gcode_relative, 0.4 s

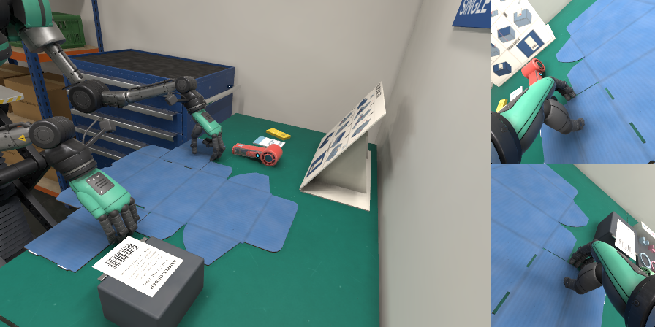R 594 -64 818, -11 9 -99, 99 -1 -11, 30, tips 15 24 125, 21 69 125, 4 70 126, -12 70 122, -27 72 109. L 586 320 818, -11 -7 -99, -99 0 11, 50, tips 15 -14 124, 20 -79 125, 4 -80 125, -9 -31 90, -19 -34 83. Base. Camera 981 -408 1244, -28 83 -48, 92 37 9

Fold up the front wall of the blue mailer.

T1 G91 G1 X-20.5 Y-16.2 Z0.8 A0.0 B0.0 C0.0 S30.3
T2 G91 G1 X-20.2 Y-21.9 Z-0.1 A0.0 B0.0 C0.0 S49.6
